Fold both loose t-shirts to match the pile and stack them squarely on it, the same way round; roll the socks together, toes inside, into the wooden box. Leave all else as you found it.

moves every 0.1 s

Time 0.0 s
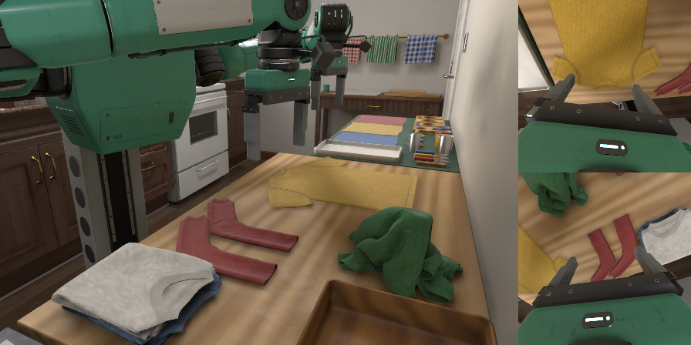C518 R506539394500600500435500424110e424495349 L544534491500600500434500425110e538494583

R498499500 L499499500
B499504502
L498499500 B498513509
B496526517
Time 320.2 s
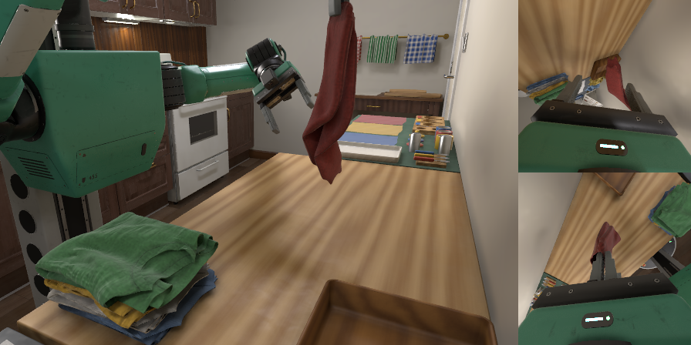C518 R528486397510599495406507466004e445464358 L516533440527557423576437480084e507516574

R499499500
hold
hold
hold
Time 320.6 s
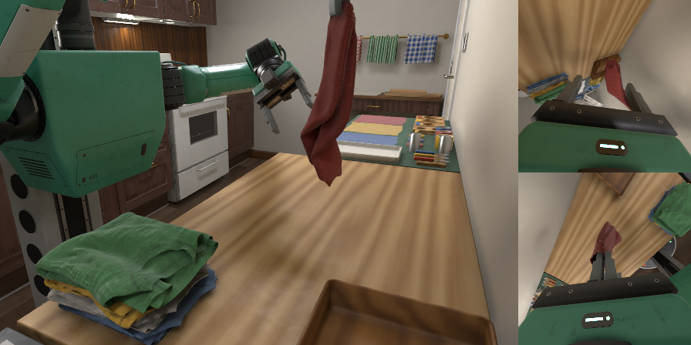C518 R528486397509599495406507466004e445464358 L516533440527557423575437480084e507516574

hold
hold
hold
hold
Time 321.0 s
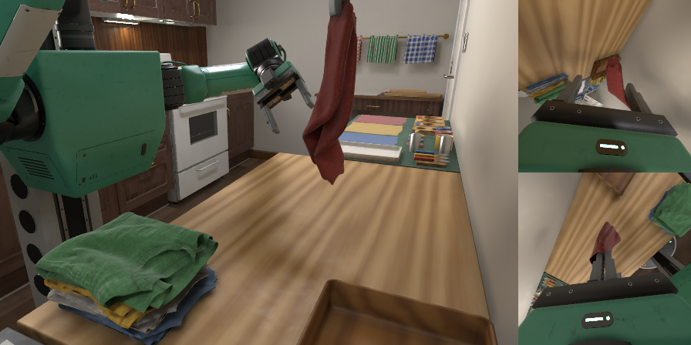C518 R528486397509599495406507466004e445464358 L516533440527557423575437480084e507516574

hold
hold
hold
hold
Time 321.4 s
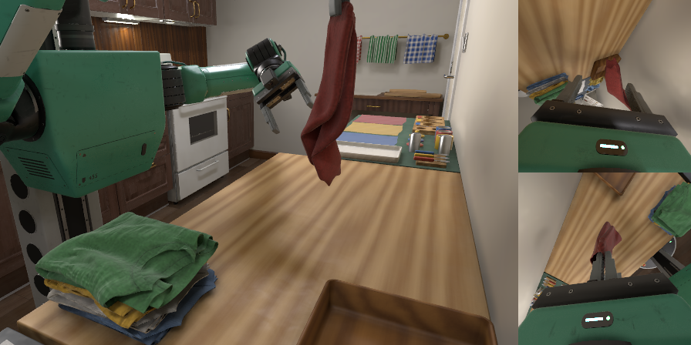C518 R528486397509599495406507466004e445464358 L516533440527557423575437480084e507516574

hold
hold
hold
hold
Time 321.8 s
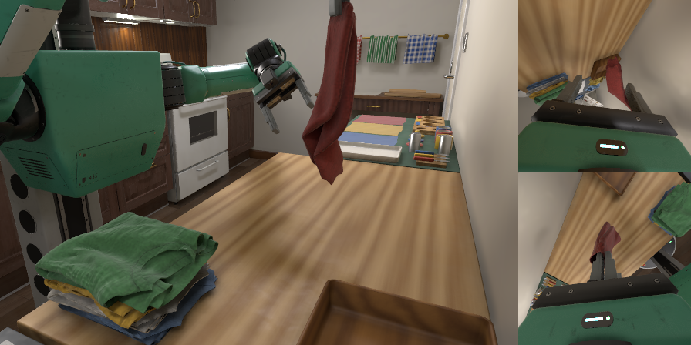C518 R528486397509599495406507466004e445464358 L516533440527557423575437480084e507516574

hold
hold
hold
hold
hold
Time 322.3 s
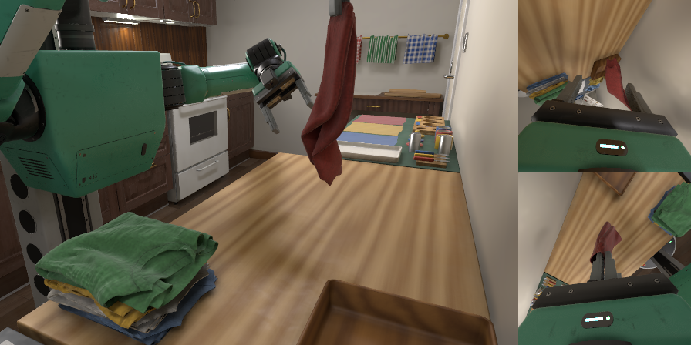C518 R528486397509599495406507466004e445464358 L516533440527557423575437480084e507516574

L502500499500502501500e499498502
L506500499499505501500
L509501499499506502500
L510501499499506503497
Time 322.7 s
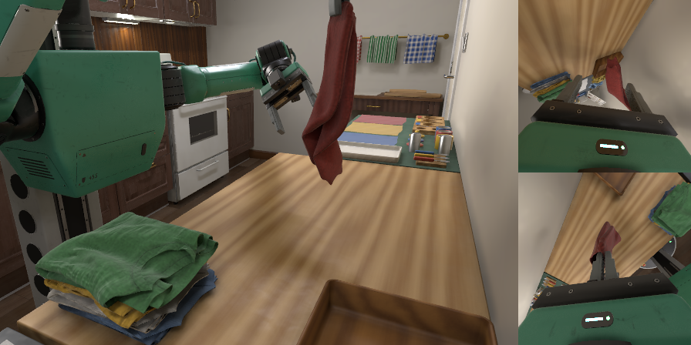C518 R528486397509599495406507466004e445464358 L519533440520557420576439476083e506516576

L510500498498507503500
L510500497497507503500
L511500497498508504500
L511501496498508505500
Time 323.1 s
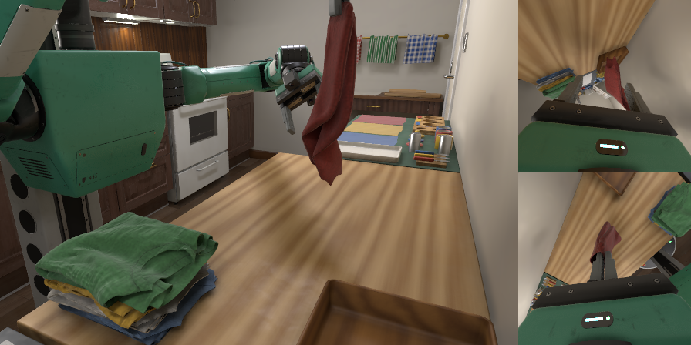C518 R528486397509599495406507466004e445464358 L525534439507555417576443469081e506518576

L511501495498508506500
L511502494499508507497
L511501494499508507500
L511501493499508507500
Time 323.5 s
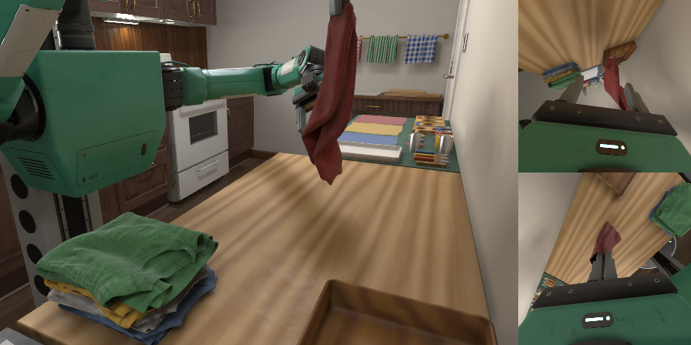C518 R528486397509599495406507466004e445464358 L530535436491553416577451460078e509521572

L510502492500508508500
L509501491501509509500
L509501490501508509500
L508501489501508509497
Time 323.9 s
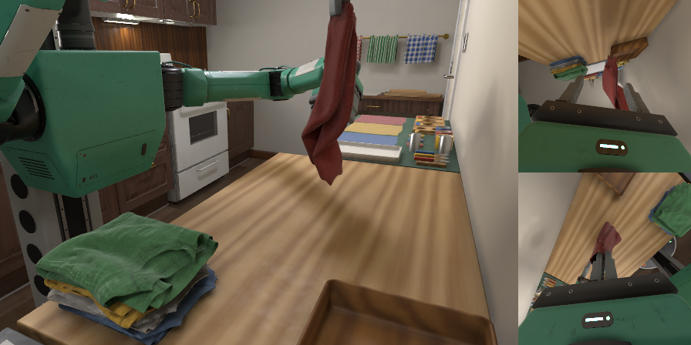C518 R528486397509599495406507466004e445464358 L534536433475552418578460451078e514525563

L507501489502508509500
L507501488502508508500e514501473
L506501487503507508500
L505501487504507509500
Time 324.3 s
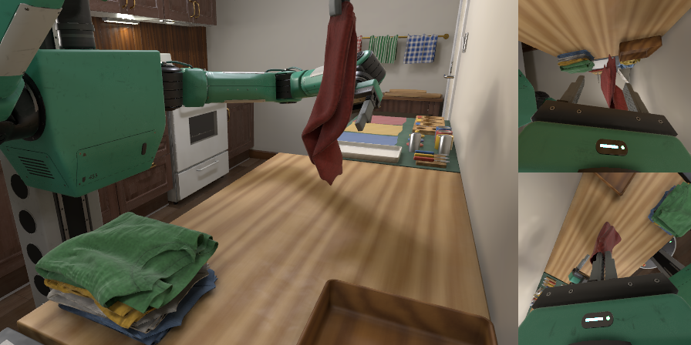C518 R528486397509599495406507466004e445464358 L538537427456550425575475439075e520526552

L505501488504507509500
L504501487504506508497
L503501487504506507500
L502501488504506506500
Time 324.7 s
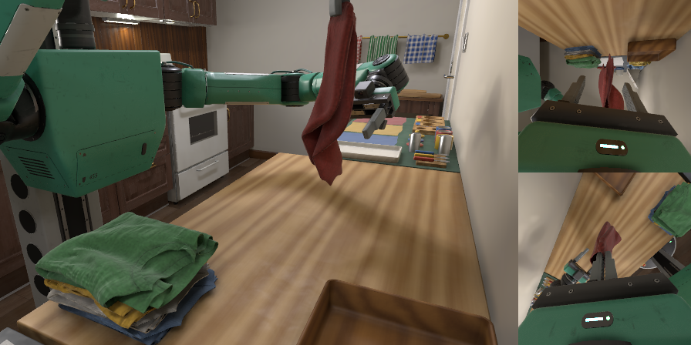C518 R528486397509599495406507466004e445464358 L541538421442548434570488430072e525526539

L502501488504505506500
L501500489505505506500
L500500490504504505500
L499500491503503503500
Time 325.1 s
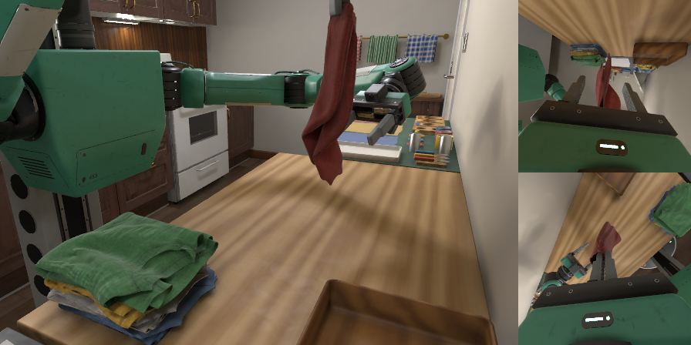C518 R528486397509599495406507466004e445464358 L542538417434546441566498425072e527526529

L499500495502502502500
hold
hold
L496501497500500499497
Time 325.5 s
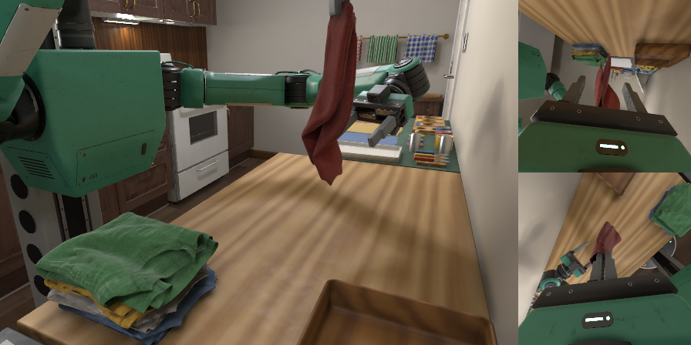C518 R528486397509599495406507466004e445464358 L541538416433546442565500424072e528526526

L493503494
L490504492
L489504491
L488505490
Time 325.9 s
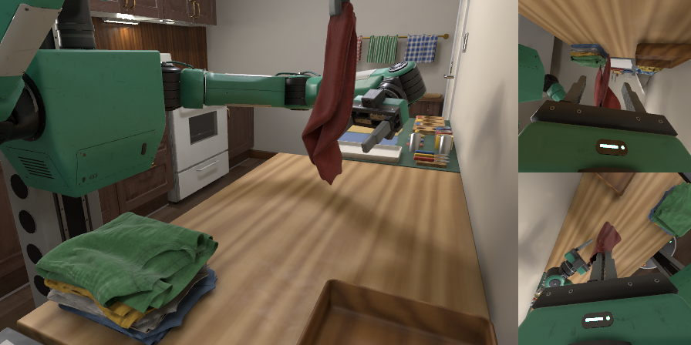C518 R528486397509599495406507466004e445464358 L538541412433547442565500424069e528527525

L487506489500500500497
L487507489e501503493
L487507489e501502493
L486506489e501502493
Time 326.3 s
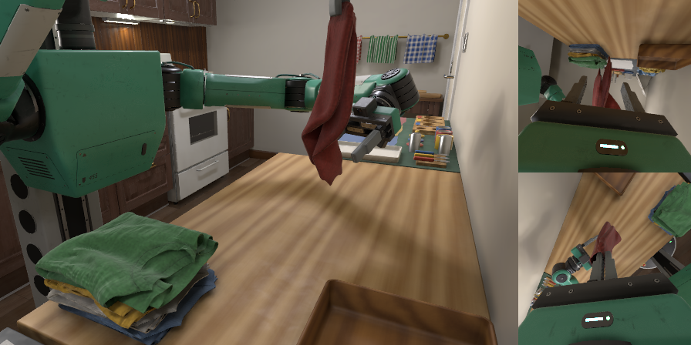C518 R528486397509599495406507466004e445464358 L532544408433547443565500424066e528529523

L486506489500500500497
L487507489
L487507489
L488505490
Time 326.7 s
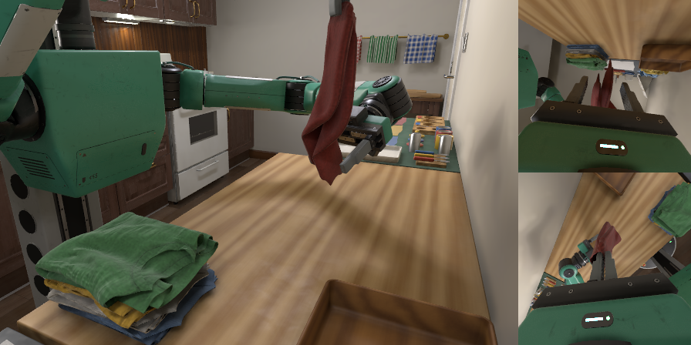C518 R528486397509599495406507466004e445464358 L527547403433547443565500424063e528530521

L489504491
L490504492
L492504494500500500497
L495502497
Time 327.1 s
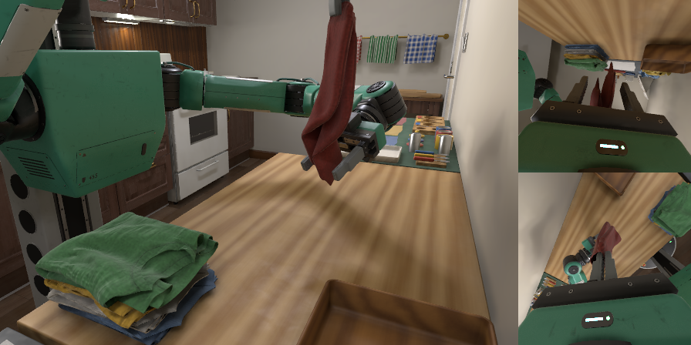C518 R528486397509599495406507466004e445464358 L523549400433547443565500424063e528532519

hold
hold
L499499500500500500485
hold
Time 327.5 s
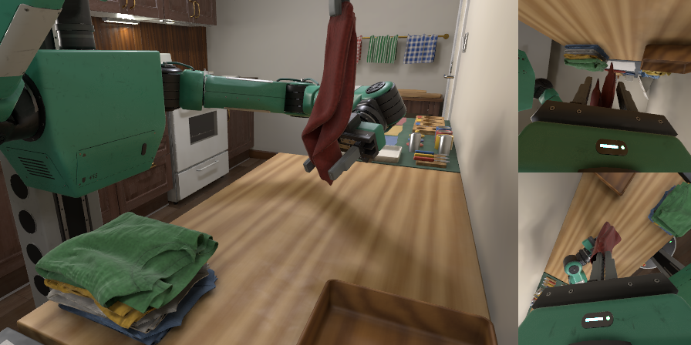C518 R528486397509599495406507466004e445464358 L523550400432546443565500424048e528532519

L499499500500500500488
hold
L498499500500500500488
hold
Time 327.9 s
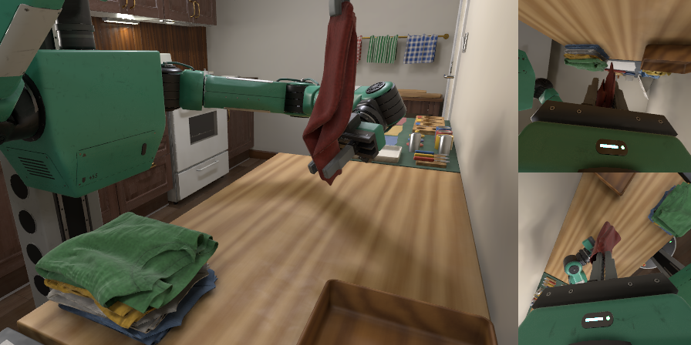C518 R528486397509599495406507466004e445464358 L523550400432546443565500424024e528532519

hold
L499499499500500499488
hold
hold
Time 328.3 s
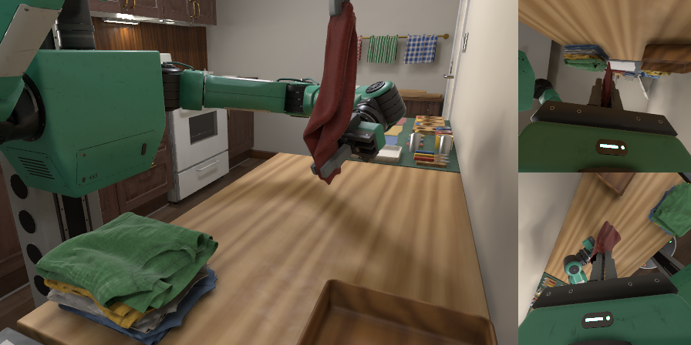C518 R528486397509599495406507466004e445464358 L523549400433547443565500424012e528532519

L499499500500500500488
hold
hold
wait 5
R497500501 L499499500500498500500
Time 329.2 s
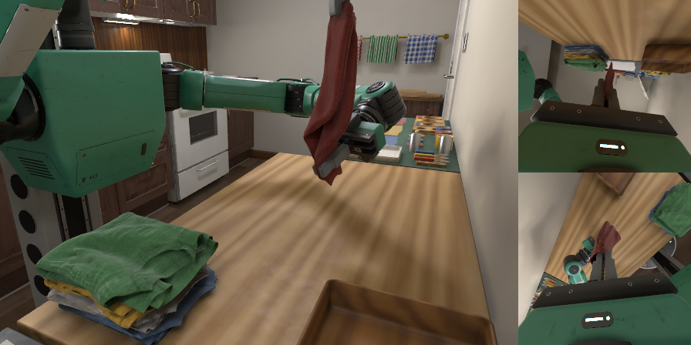C518 R528487397509599495406507466004e445464358 L523549400433547442565500424004e528532519

R497500502 L499499499499497499500
R497500501501500500500 L499499499497497499500
L500499499497496498500
R498500500 L500499499496496498500
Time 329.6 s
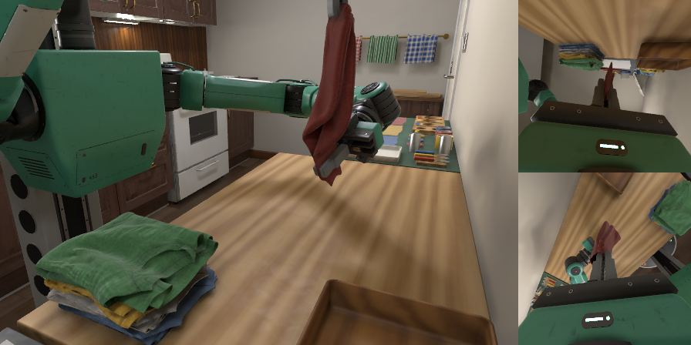C518 R528487397509600496406507467004e445464357 L524549399437546437569495428004e528532522

R498500501501500500500 L499498499496496497500
L500499499495496496500
R498501500501499501500 L500498499495496496500
L500499499495496495500
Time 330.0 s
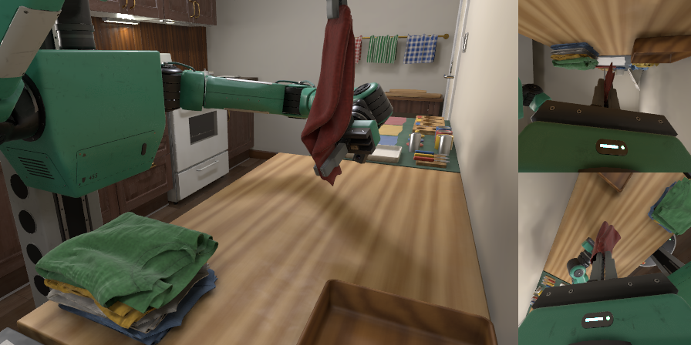C518 R528488398508600498406507466004e445464357 L524549399444544430573486433004e527534526

R498501500501500500500 L500499498494496494500
L500499498494496494500e498502509
R498501500501500500500 L500499498494496493500
R498501500 L500498499493496492500
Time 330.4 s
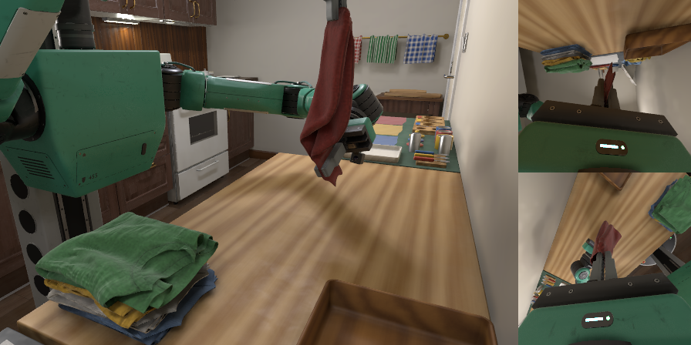C518 R527488398508600499406507467004e445465356 L525549398452542423574473439004e526535530

R498501499501500500500 L501499499493496492500
L501499499493496491500
R498501499502500501500 L500499498493496490500
L500499499494496489500
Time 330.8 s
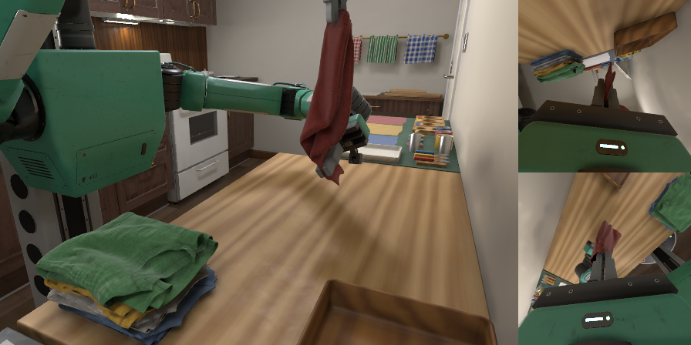C518 R527489398507600501406507468004e445466356 L526549398463539416573456447004e525536535

R498501499501500500500 L501499499494496489500
R497501499501500500500 L501498499494496488500
R497501499 L500499499494496488500e499497505
R498501499501500500500 L500499498495496487500
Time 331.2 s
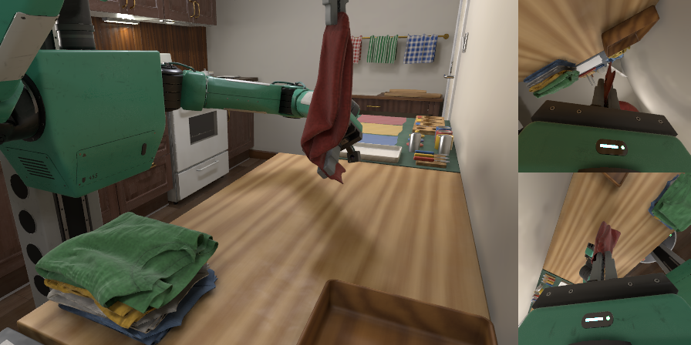C518 R527490397507600502406507468004e445466355 L526549397475537411566439456004e524536539

R498501499502500500500 L501498499495496486500
R498501498 L501499499496496486500
R498501498501500500500 L501499499496496486500
R498500498501500501500 L501498499496497486500
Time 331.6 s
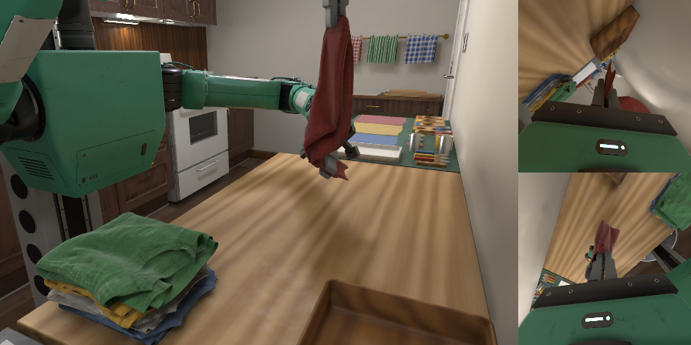C518 R527491397506600504405507468004e445467353 L527549397488535407554423465004e524532541

R498500498 L501499499497497486500
R499501499501500500500 L501499499498496486500
R499501498 L500499500498496486500
R498500498501501500500 L500499500499497485500
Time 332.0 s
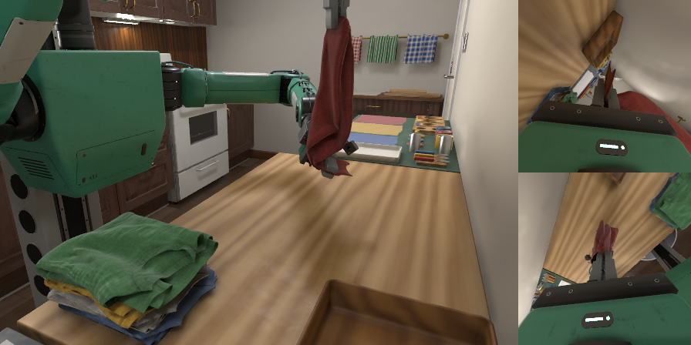C518 R527491396506600505405507469004e445468353 L528549397499533406540414470004e524526542

R498501498 L500499499499497485500e500506500
R499501498501500500500 L500499499500496486500
R499501498 L501499500500496486500
R499500498501500501500 L501499500500497486500
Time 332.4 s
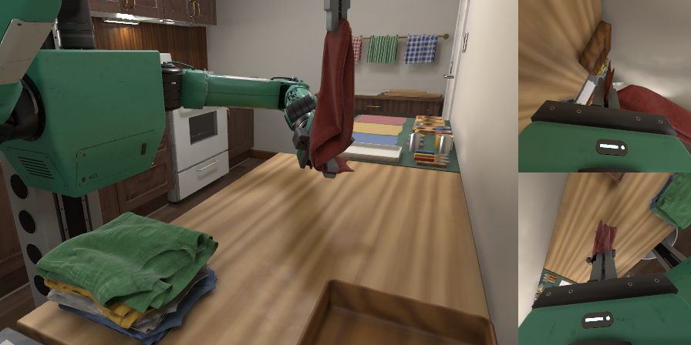C518 R527492396505600507405507470004e445468352 L529549397512531406520406472004e523532543

R499500498501500501500 L501499500501497486500
R499500498501500500500 L501499500501497488500
R498501498501500500500 L500499500501497489500
R498501498501500500500 L500498500501497489500e500506496
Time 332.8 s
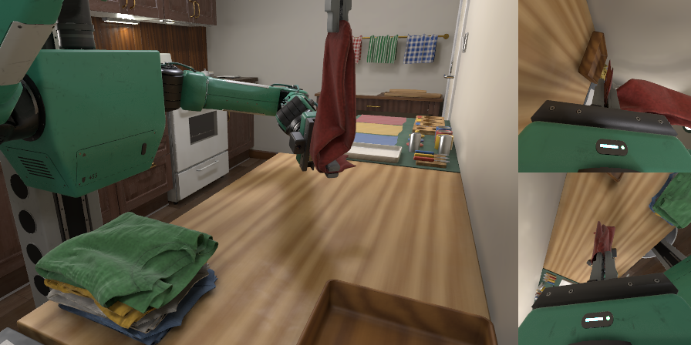C518 R527492395505600508405507470004e445469351 L530549397521529407506404471004e523538542

R499501499 L500499500502498489500
R499500499501500500500 L500499500502498490500
R499500499 L499499500501498492500
R499500499 L499499499501499496500
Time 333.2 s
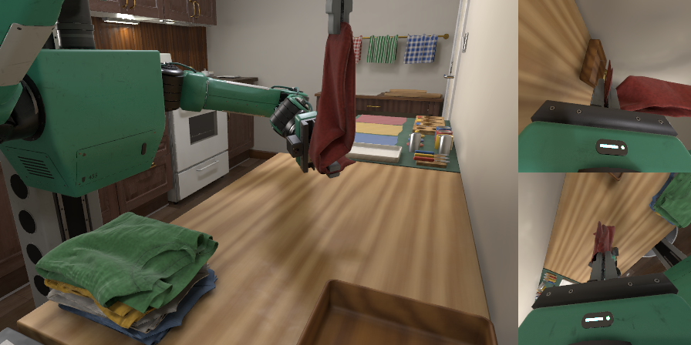C518 R528493394504599509405507470004e446470351 L530549397529527408492405469004e523540541

hold
L499499500
hold
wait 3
L499499500500500499500
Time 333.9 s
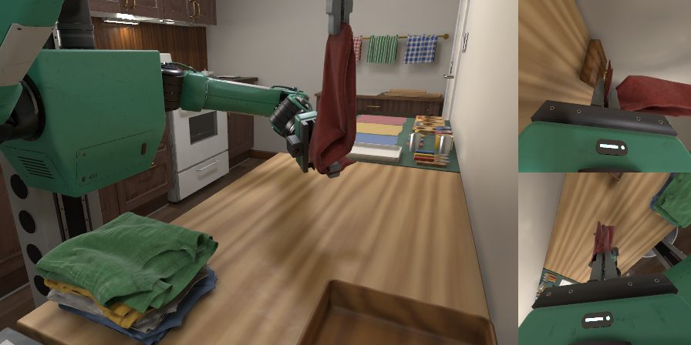C518 R528493394504599509405507470004e446470351 L530549397529528408492405469004e523539541

R498499500 L499499500500500498500
R498500501 L499499500502502494500
R497501502 L498499499504503490500
R497501503 L498499499504504486500
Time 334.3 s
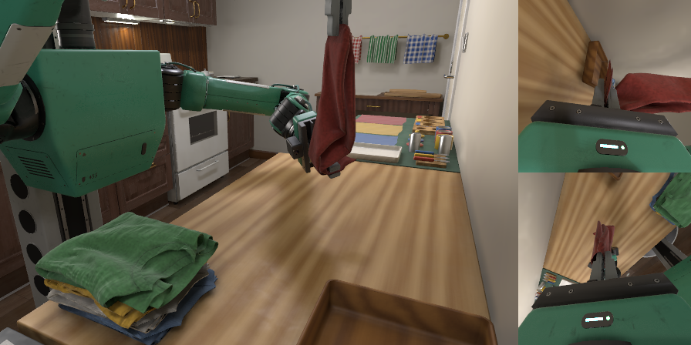C518 R527494395504599509405507470004e446470351 L530549397529528408481408466004e523538540

R497501503 L498499500505505484500
R497502504 L499499500506505483500
R497502504 L499499500506506481500e502485499
R497502504 L499499500507507479500
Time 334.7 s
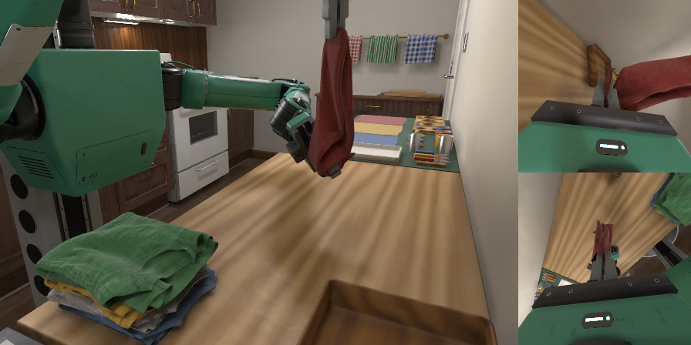C518 R527495397505599509405507470004e446470350 L531549397529527408454420462004e524533541

R496502504 L499499500507507478500
R496503505 L498499499508507477500
R496503505 L498499499508507477500
R496503505 L499499500508507476500e502480498
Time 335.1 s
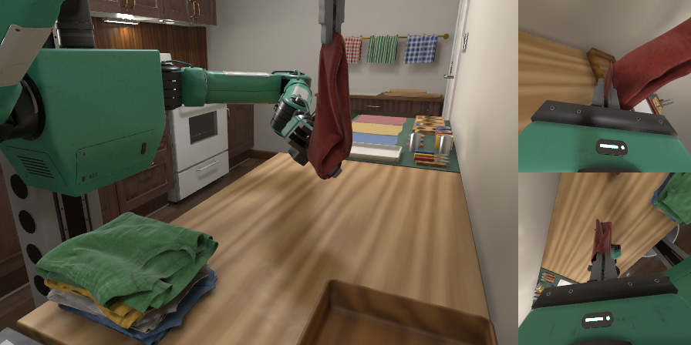C518 R526496399504599509405507470004e446470350 L530549397529528408428443460004e525526540

R496503505 L499499500508507475500
R496503506 L498499499509508475500
R497502505e501498501 L498499500509508475500
R497503503 L499499500508507474500
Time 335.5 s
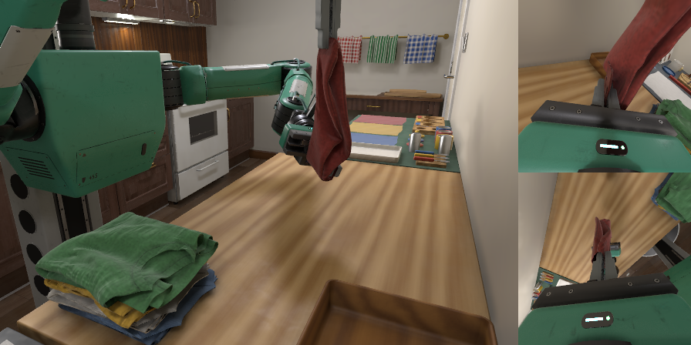C518 R525498402504599509405507470004e445471350 L530548397529528408407485466004e525517539

R497504502 L499499500508507474500
R497505501 L499499500508508475500
R498504501 L499499499509508475500e500479495
R498504501 L498499499508507476500
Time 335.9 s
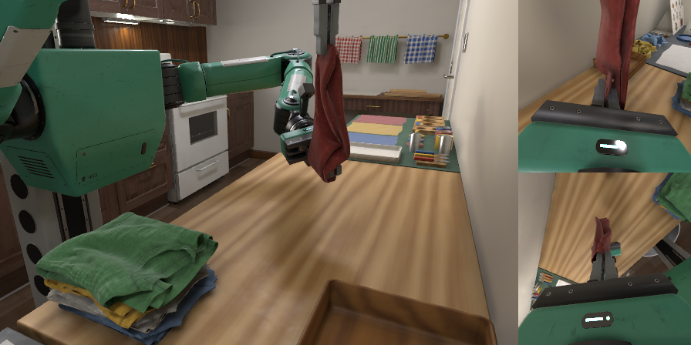C518 R525500402504599509405507470004e445471349 L531548397529527408406526478004e525510538

R497504501 L498499500508507476500
R498504501 L499500500508507477500e498482492
R498504501 L499499500507506478500
R498503501 L499498500507506479500
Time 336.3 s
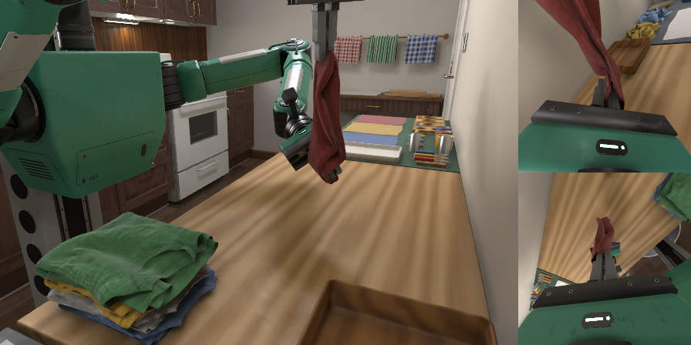C518 R524503403504599509405507470004e445472349 L531549397529527408419558492004e524503536

R498502501 L498498499507506481500
R497503500 L498499499506505482500
R498503500 L499500500505505483500
R498502500 L499499500505505486500
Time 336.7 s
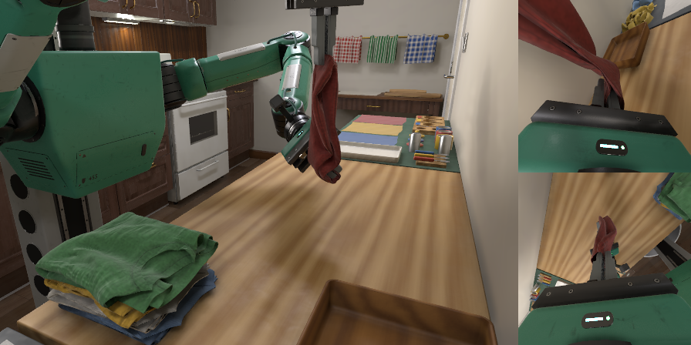C518 R524504403504599509405507470004e445473348 L530549397529527408436577502004e523498534

R498502501 L499499500504504488500
L499499499502502493500
L499499500
hold
hold
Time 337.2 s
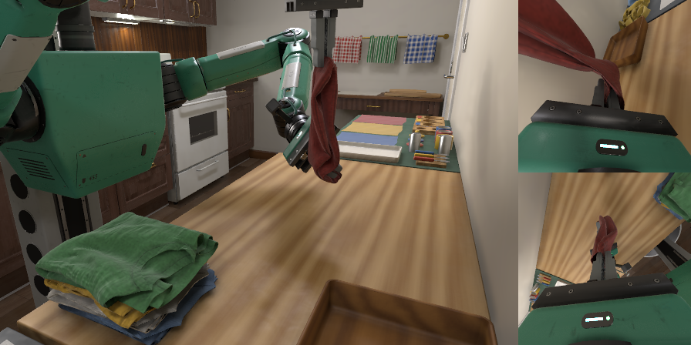C518 R524505403504599509405507470004e445473348 L531549397529528408444583507004e523496533

L498499500500500499500
hold
L499499499501500499500
R498500499 L499499499502502495500e500494495
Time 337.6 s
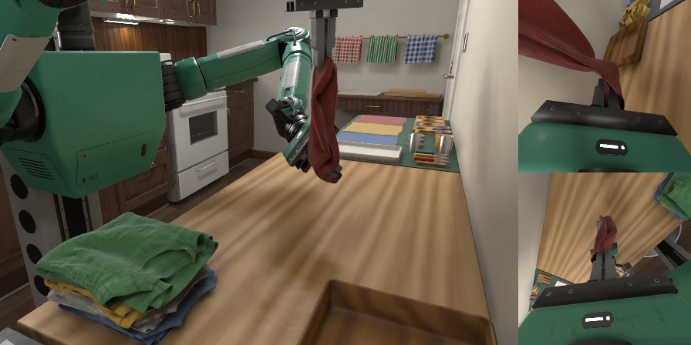C518 R524505403504599509405507470004e445473348 L531549397529528408446584508004e523495533

R498501499 L499499500503503490500
R499502499501500500500 L499499500504504487500
R499503499 L498499500505504485500
R498503499501499500500 L498499499506505483500
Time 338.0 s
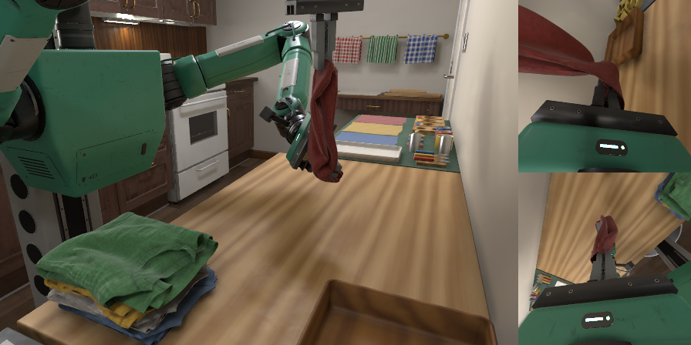C518 R524506403504599510405507471004e445474347 L531549397529528408462591515004e522491531

R498504499501499500500 L498499499506506482500
R498504499501500501500 L499499500506506480500
R499504499501500501500 L499499500507506479500
R499505499501500500500 L499499500507506479500e497490492
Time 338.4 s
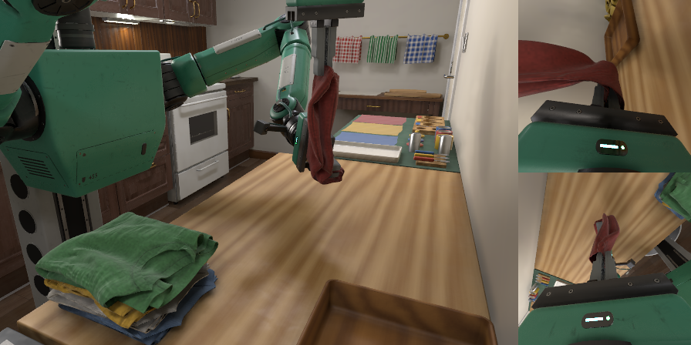C518 R524508403503599512405507470004e446475346 L530549397529528408492596527004e521486528

R498505498501500500500 L499499500507506478500e500498497
R498505499501500500500 L499499500507507477500e501503499
R499505499501500500500 L499499500508507477500e501503500
R499506499501500500500 L499499500508507476500e501503500
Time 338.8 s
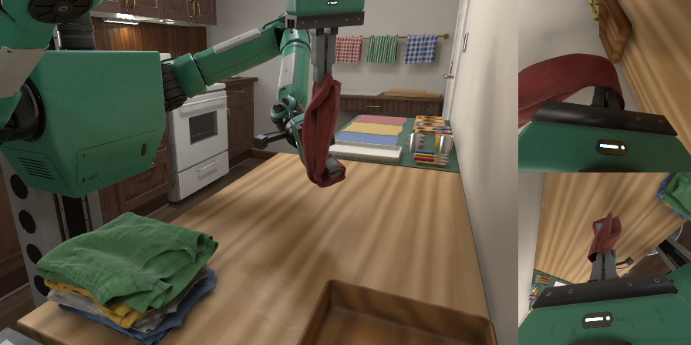C518 R524511402503599513405507471004e446477344 L531549397529528408528589536004e520485527

R498505498502500500500 L498499499508507476500e501500497
R498506498 L498499499508508476500
R498506499501499501500 L498499500507508476500e500500498
R498505499501499501500 L499499500507507477500e502505501
